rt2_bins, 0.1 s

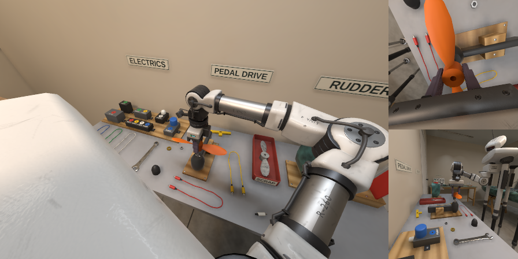R 547 319 166, 0 -1 -100, 93 36 0, 39. Base. Camera 233 57 601, 57 51 -64, 67 -74 0

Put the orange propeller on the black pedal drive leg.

0 128 128 126 128 128 128 187 128 128 128
